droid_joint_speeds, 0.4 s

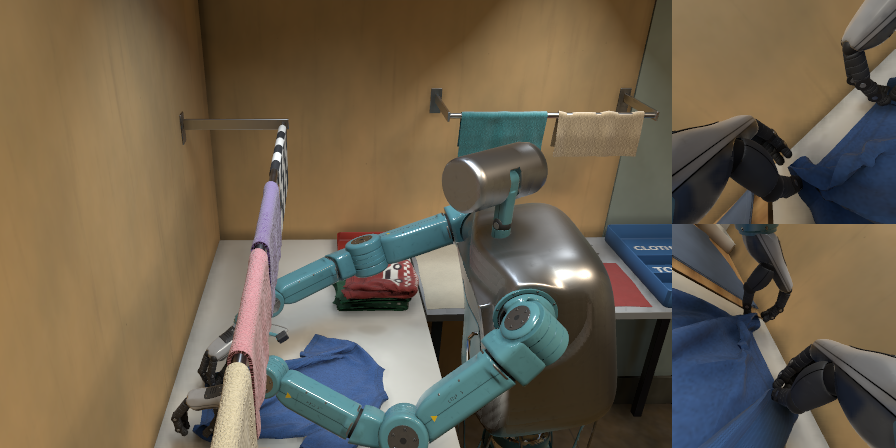R joints 85 -3 -78 31 78 -27 -15, 745 43 22, 26 15 -95, 70 65 30, 0, tips 16 42 123, 21 54 125, 4 52 124. L joints 59 13 -25 71 9 -57 21, 752 206 39, 31 1 -95, -95 0 -31, 28, tips 15 -25 124, 21 -68 125, 4 -68 125. Torso joints 198. Base. Camera 453 1142 986, 1 -89 -45, -100 -1 0

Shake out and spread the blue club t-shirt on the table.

[0.00, 0.00, 0.00, 0.00, 0.00, 0.00, 0.00, 1.00, 0.000, 0.000, 0.000, 0.000, 0.000, 0.000, 0.000, 0.000, 0.000, 0.07, 0.08, -0.02, 0.10, 0.21, -0.10, -0.23, 0.71, 0.000, 0.000, 0.000, 0.000, 0.000, 0.000, 0.000, 0.000, 0.000, 0.000, 0.000, 0.000, 0.000]
